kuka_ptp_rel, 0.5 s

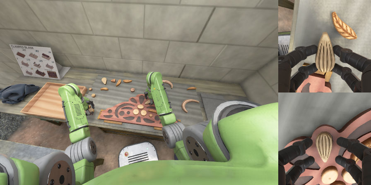R joints -3 -33 84 58 126 140 -63, 445 -180 75, 0 0 -100, -98 -21 0, 40, tips 18 -27 146, 18 28 147, -18 27 146, -18 -27 146. L joints 14 -27 83 52 128 137 -71, 455 288 70, 0 0 -100, 100 -9 0, 23, tips 19 20 146, 18 -19 146, -18 -18 146, -18 21 146. Torso joints 714. Base. Camera 102 -15 729, 55 -12 -83, -21 -98 0

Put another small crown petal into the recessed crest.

R: PTP_REL {A1 13.47, A2 5.31, A3 1.16, A4 -6.51, A5 0.18, A6 0.02, A7 -10.50}
R: GRIP(40.1)
R: SET_middle({middle_x 0.0, middle_y 0.6, middle_z 1.0})
R: SET_ring({ring_x 0.0, ring_y -0.9, ring_z 1.0})
L: PTP_REL {A1 -10.49, A2 1.90, A3 -4.02, A4 6.27, A5 -6.29, A6 8.06, A7 31.69}
L: GRIP(8.5)
L: SET_thumb({thumb_x -0.8, thumb_y -2.8, thumb_z -1.0})
L: SET_index({index_x 0.0, index_y 2.7, index_z -1.2})
L: SET_middle({middle_x 0.0, middle_y 3.4, middle_z -1.1})
L: SET_ring({ring_x 0.0, ring_y -3.0, ring_z -1.1})
